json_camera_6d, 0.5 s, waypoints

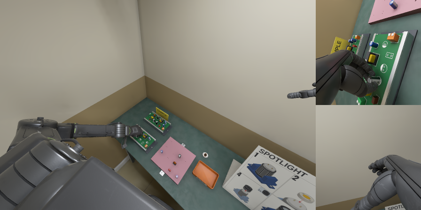R 351 -34 273, -27 -3 96, 93 -25 26, 81, tips 13 -10 103, 18 89 104, 3 90 105, -11 90 102, -24 88 86. L -139 203 778, -16 46 87, -92 25 -30, 10, tips 13 -26 104, 20 -49 105, 5 -48 105, -9 -36 47, -18 -35 43. Base. Camera 757, 0 -69 -72
{"right": {"position": [0.351, -0.034, 0.273], "rotation": [-0.236, -0.967, -0.097, 0.932, -0.253, 0.258], "gripper": 0.081, "thumb": [0.013, -0.010, 0.103], "index": [0.018, 0.089, 0.104], "middle": [0.003, 0.090, 0.105], "ring": [-0.011, 0.090, 0.102], "little": [-0.024, 0.088, 0.086]}, "left": {"position": [-0.139, 0.203, 0.778], "rotation": [0.358, 0.849, -0.389, -0.920, 0.251, -0.299], "gripper": 0.010, "thumb": [0.013, -0.026, 0.104], "index": [0.020, -0.049, 0.105], "middle": [0.005, -0.048, 0.105], "ring": [-0.009, -0.036, 0.047], "little": [-0.018, -0.035, 0.043]}, "base": [0.000, 0.000, 0.000]}

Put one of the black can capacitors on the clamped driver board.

{"right": {"position": [0.351, -0.034, 0.273], "rotation": [-0.235, -0.967, -0.097, 0.932, -0.253, 0.259], "gripper": 0.081, "thumb": [0.013, -0.010, 0.103], "index": [0.018, 0.089, 0.104], "middle": [0.003, 0.090, 0.105], "ring": [-0.011, 0.090, 0.102], "little": [-0.024, 0.088, 0.086]}, "left": {"position": [-0.139, 0.203, 0.778], "rotation": [0.358, 0.849, -0.388, -0.920, 0.251, -0.300], "gripper": 0.018, "thumb": [0.013, -0.022, 0.104], "index": [0.020, -0.055, 0.105], "middle": [0.005, -0.054, 0.106], "ring": [-0.009, -0.036, 0.046], "little": [-0.018, -0.035, 0.043]}, "base": [0.000, 0.000, 0.000]}
